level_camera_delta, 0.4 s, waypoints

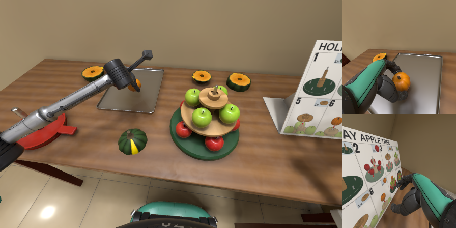R 525 293 214, 28 89 36, 95 -32 5, 48, tips 15 15 125, 24 78 125, 7 78 125, -10 40 66, -21 39 59. L -165 370 461, 15 93 35, 63 18 -76, 51, tips 15 -12 124, 24 -78 125, 6 -78 125, -10 -42 56, -22 -42 51. Base. Head 4 44. Camera 432, -1 78 62, 100 1 0

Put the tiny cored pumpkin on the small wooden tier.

R500500500500500500501t500500500r500500499l500500500 L595407432500538500486t501484498i499508499m500507498r500500500l500500500 B500500500
